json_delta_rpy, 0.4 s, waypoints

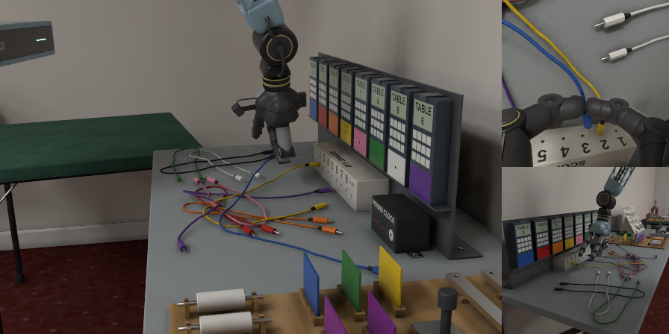R 710 130 66, 3 27 -96, -24 94 26, 0, tips 0 -13 157, 30 117 164, 0 9 160, -30 114 165. Base. Camera 704 -1193 411, -5 96 -27, 100 4 -3

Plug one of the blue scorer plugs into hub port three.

{"arm": {"position": {"x": 27.1, "y": 23.1, "z": -32.0}, "rotation": {"roll": 0.6, "pitch": 0.1, "yaw": -0.1}, "thumb": {"thumb_x": 0.0, "thumb_y": 2.7, "thumb_z": -1.6}, "index": {"index_x": 0.0, "index_y": 1.0, "index_z": -1.0}, "middle": {"middle_x": 0.0, "middle_y": -6.1, "middle_z": -3.0}, "ring": {"ring_x": 0.0, "ring_y": -0.1, "ring_z": 0.1}}, "base": {"forward": -0.4, "left": 0.0, "turn_left": 0.0}}
